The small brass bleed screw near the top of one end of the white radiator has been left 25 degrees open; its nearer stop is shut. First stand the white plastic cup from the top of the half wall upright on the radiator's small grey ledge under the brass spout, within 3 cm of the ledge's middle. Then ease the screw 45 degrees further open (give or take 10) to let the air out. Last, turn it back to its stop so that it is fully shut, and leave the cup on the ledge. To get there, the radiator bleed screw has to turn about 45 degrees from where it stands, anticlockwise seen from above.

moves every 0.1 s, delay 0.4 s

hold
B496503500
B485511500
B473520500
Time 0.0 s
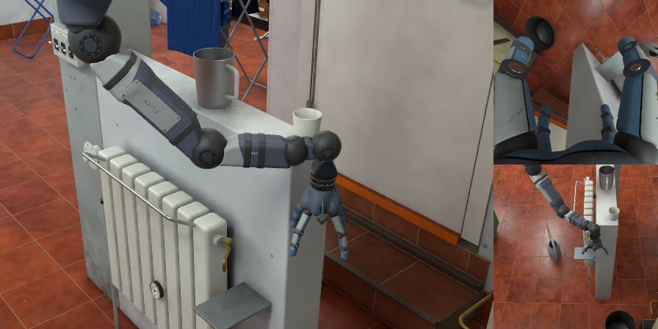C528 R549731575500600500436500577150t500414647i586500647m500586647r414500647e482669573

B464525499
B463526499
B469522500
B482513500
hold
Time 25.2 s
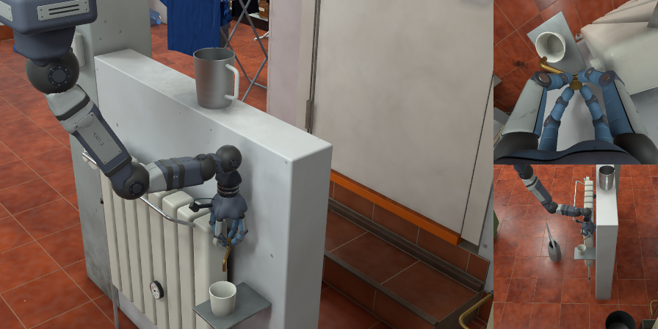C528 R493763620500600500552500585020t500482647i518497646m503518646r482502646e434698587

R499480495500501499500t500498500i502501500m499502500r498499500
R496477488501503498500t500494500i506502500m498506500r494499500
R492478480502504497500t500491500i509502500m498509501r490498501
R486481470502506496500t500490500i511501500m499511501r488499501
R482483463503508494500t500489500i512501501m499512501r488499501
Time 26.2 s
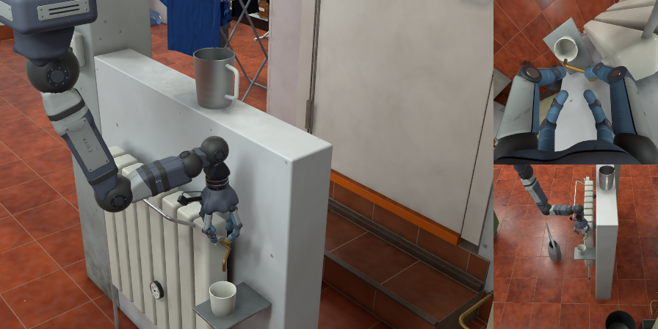C528 R487749607508600504560492580049t500467647i532499646m501532647r468500647e423704578

hold
hold
hold
hold
hold
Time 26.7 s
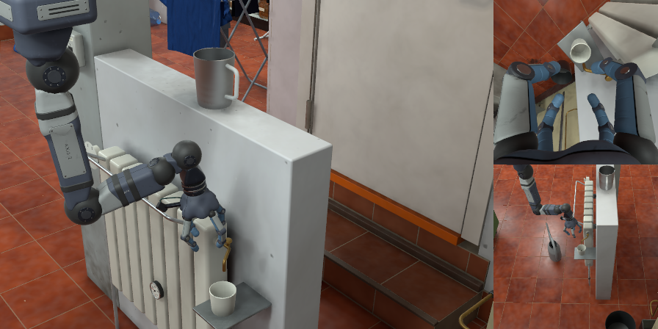C528 R479744595517598506566484574069t500457647i542500647m500543647r457500647e409706571

hold
hold
hold
hold
hold
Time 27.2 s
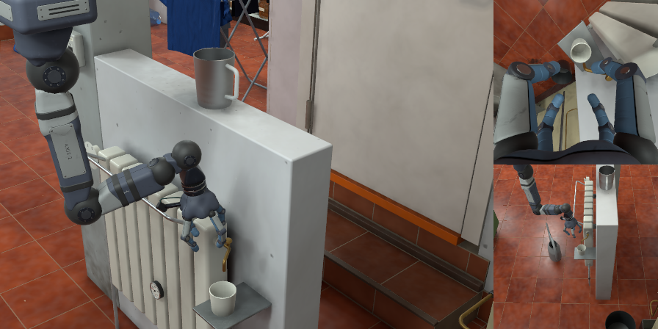C528 R479744595517598506566484574070t500457647i543500647m500543647r457500647e409706571

hold
hold
hold
hold
hold
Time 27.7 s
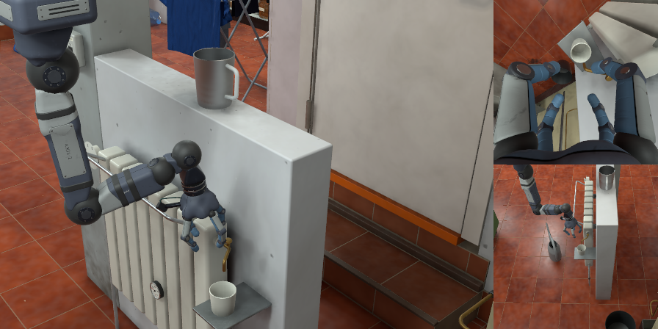C528 R480744595517598506566484574070t500457647i543500647m500543647r457500647e409706571

done
